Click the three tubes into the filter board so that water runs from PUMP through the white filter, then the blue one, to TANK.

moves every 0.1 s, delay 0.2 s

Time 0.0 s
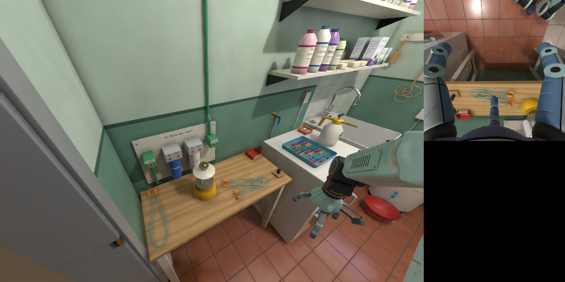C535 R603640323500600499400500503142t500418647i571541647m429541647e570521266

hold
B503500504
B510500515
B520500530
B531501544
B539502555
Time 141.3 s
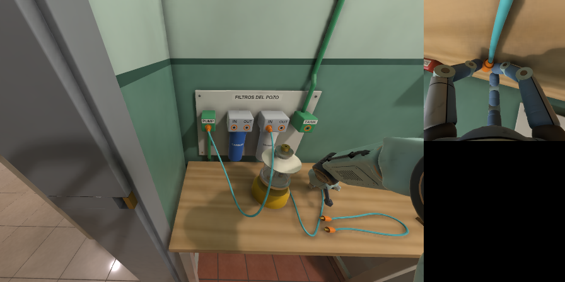C535 R621627354545578543428503569017t500470646i509498644m491505647e565524264

Rt500501497
Rt500505498
Rt500509498i502497500
R499501498500499500500t500509499
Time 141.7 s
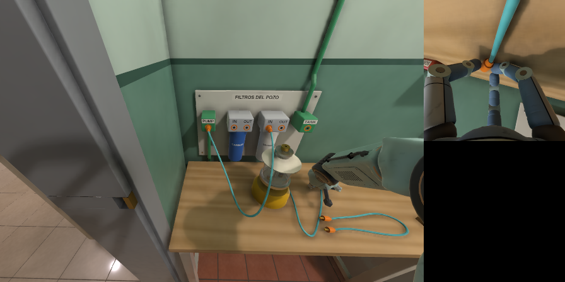C535 R621627354545578543428503570018t500468643i508497643m491505647e565524264

R498501496500497500500t500507501i502497499
R498500496500496500500t500507501
R499500496500497500500t500506501
Rt500504500
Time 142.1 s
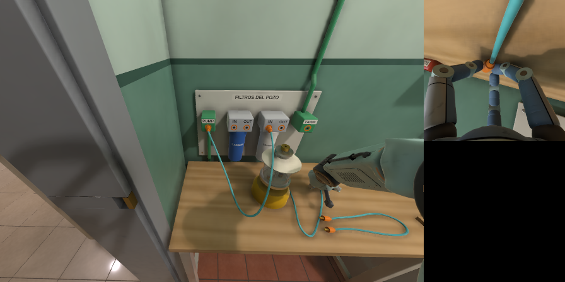C535 R620627353544578545426502568015t500472644i508499643m491505647e565524263

R500501499500499500500
hold
hold
R501499501
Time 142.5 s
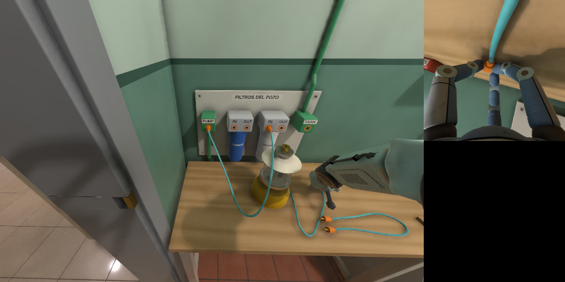C535 R620627352542578546425502566016t500472646i509499643m491505647e565523262

R501497502
R501497502
Rt500495498
Rt500494498i500496499
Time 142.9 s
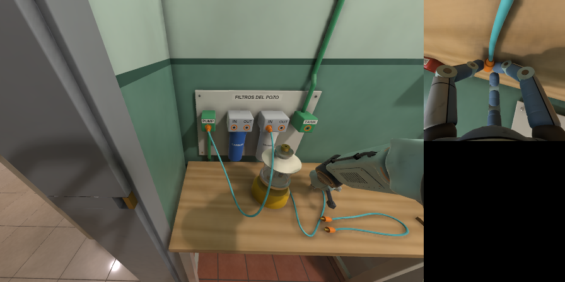C535 R620626352542578546425503566017t500472646i511499644m491505647e565523262

Rt500494498i501496499
Rt500498497
Rt500492502i492504500
Rt500496503
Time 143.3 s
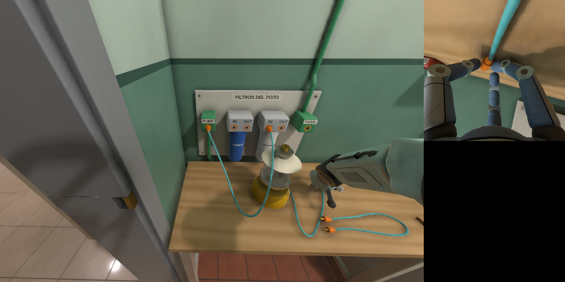C535 R620626352542578546425502566022t500466644i512496643m491505647e565523262

Rt500499504i493505501
Ri497503500
Rt500503500i499502500
hold
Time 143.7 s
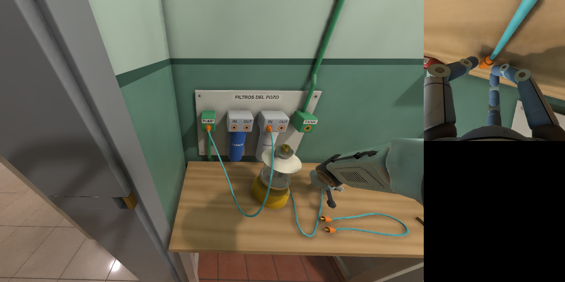C535 R620626352542578546425502566020t500462647i505500644m491505647e565523262

Rt500501500
hold
hold
hold
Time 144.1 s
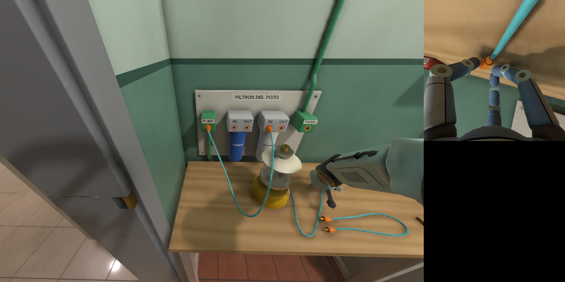C535 R620626352542578546425502566018t500464647i504502644m491506647e565523262

R500501496499504499500
R499502493499507499500
R499502495499505499500
R500503498
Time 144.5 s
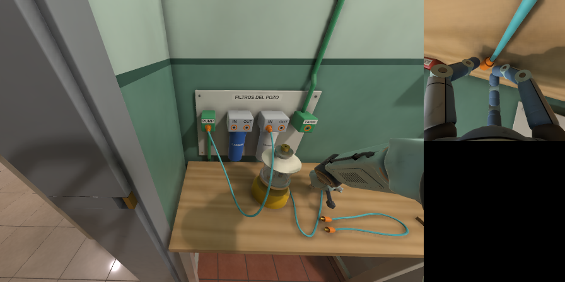C535 R620626351545578543427504568018t500464647i504502644m491506647e565523262

hold
hold
hold
Rt500505503
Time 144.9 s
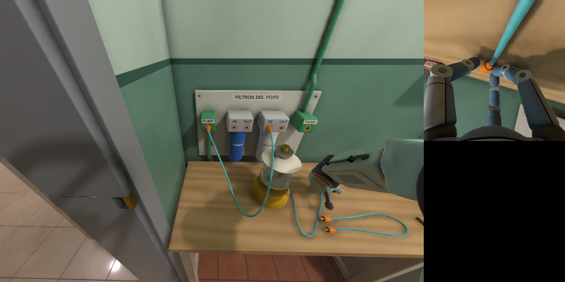C535 R620627350546578542429505571018t500464647i504502644m491506647e564523262

Rt500509500
Rt500514497
Rt500516495
Rt500516495
